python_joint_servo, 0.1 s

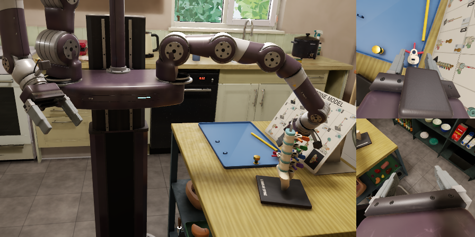R joints 41 -9 53 136 97 52 -10, 298 -163 303, 58 53 -62, 74 -65 13, 94. L joints 73 86 0 54 142 -63 -41, 83 671 92, -59 -8 -80, -12 99 0, 54. Torso joints 844. Base. Camera 1101 -47 627, -90 23 -36, 22 97 4
right.servo_j([0.713, -0.149, 0.926, 2.374, 1.690, 0.902, -0.178])
right.gripper.move(0.094)
left.servo_j([1.268, 1.495, -0.003, 0.946, 2.486, -1.103, -0.722])
left.gripper.move(0.054)
torso.move(0.844)
base.move(0.000, 0.000, 0.000)

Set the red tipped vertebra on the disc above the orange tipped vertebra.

left.servo_j([1.272, 1.539, -0.014, 0.899, 2.498, -1.116, -0.725])
